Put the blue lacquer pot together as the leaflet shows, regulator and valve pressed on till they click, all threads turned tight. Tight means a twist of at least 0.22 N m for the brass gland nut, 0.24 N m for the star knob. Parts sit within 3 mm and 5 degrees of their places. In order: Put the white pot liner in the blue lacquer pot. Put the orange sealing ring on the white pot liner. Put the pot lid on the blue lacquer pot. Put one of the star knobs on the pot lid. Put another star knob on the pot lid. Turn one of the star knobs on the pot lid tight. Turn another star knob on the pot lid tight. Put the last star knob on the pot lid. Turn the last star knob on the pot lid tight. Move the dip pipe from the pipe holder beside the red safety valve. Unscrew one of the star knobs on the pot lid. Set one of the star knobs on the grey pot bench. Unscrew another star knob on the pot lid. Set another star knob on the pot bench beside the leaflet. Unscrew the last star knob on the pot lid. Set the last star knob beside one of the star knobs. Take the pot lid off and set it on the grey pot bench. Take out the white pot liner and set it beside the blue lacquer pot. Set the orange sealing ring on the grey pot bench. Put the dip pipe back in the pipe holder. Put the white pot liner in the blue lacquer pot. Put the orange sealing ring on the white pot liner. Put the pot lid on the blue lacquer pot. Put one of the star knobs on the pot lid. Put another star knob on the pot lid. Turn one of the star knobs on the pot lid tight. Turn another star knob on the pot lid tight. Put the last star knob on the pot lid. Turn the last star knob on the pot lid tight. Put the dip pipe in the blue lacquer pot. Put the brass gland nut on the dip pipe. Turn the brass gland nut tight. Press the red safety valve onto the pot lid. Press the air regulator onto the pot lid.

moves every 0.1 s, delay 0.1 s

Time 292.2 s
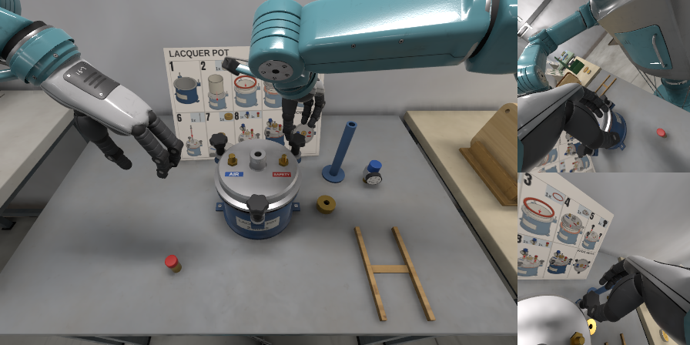C550 R518578346501600499565500576046t515516625i521577626m504577625e568517300 L457560306500600500402500518043t516482624i522424625m504424625e377525273 E500550

R500517500
hold
R500502500
hold
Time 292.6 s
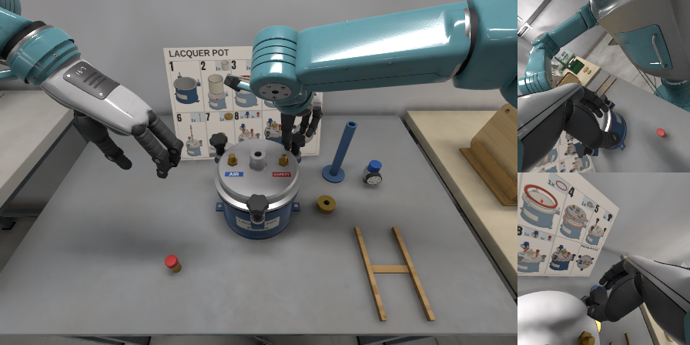C550 R518583346501600499565500576046t515516625i521577626m504577625e568520301 L457560306500600500402500518043t516482624i522424625m504424625e377525273 E500550

hold
Rt500504500i500495500m500496500
R501500500500498501500t500506500i500494500m500495500
Ri500494499
R500500500500497500500t500505499i500493499m500495500
R500500500500496499500t500500499m500495500
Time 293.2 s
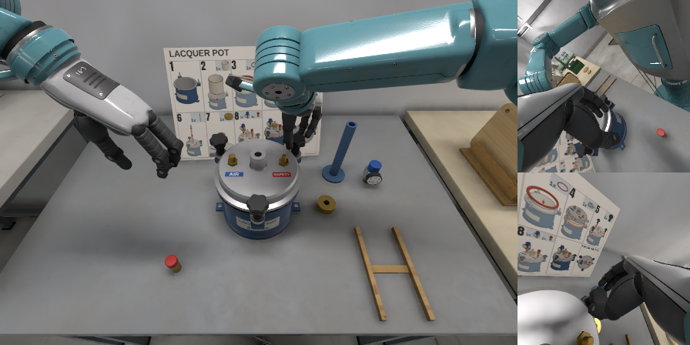C550 R518583346500600499564500577036t515520625i521571625m504573625e569520301 L457560306500600500402500518043t516482624i522424625m504424625e377525273 E500550

R500500500500496500500m500495500
R501500500500495500500t500499500i500497500m500495500e505495498
R500500500500493500500i500497500m500495500
R500500499500492500500i500501500m500495500
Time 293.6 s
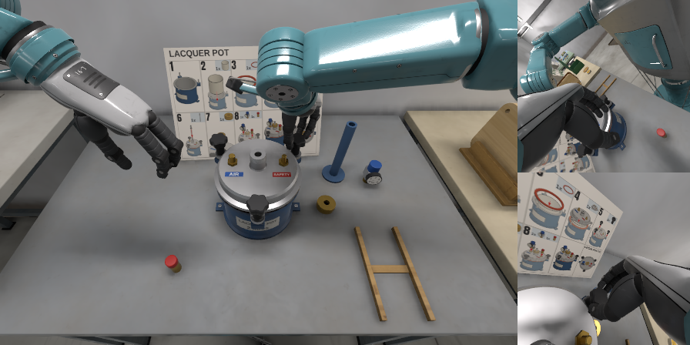C550 R519583345501600500558500582032t516519624i521566625m504566625e571518300 L457560306500600500402500518043t516482624i522424625m504424625e377525272 E500550

R500500499500491500500i500501500m501500500
R499500500500489500500t500516497i500491498m500496498
R499500500500488500500t502530491i500481494m500492496
R500500500500486501500t502530491i500481494m500491496
